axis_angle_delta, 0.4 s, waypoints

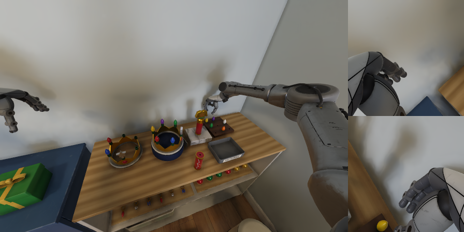R 804 -351 122, 0 1 -100, 77 64 0, 31, tips 15 27 134, 25 74 135, 7 74 136, -11 44 71. L 546 486 341, 0 0 -100, -100 0 0, 104, tips 9 10 133, 25 -112 135, 6 -113 135, -11 -113 131. Base. Camera 142 -10 613, 79 -9 -61, -12 -99 0

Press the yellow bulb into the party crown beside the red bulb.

right position: 0.0 -0.4 -3.1; rotation: -0.73 -0.59 -0.34 0.5; gripper: 3.1; thumb: 0.0 0.0 0.0; index: -0.1 -0.1 0.0; ring: 0.0 0.0 0.0
left position: 0.0 0.0 0.0
base: 0.0 0.0 0.0
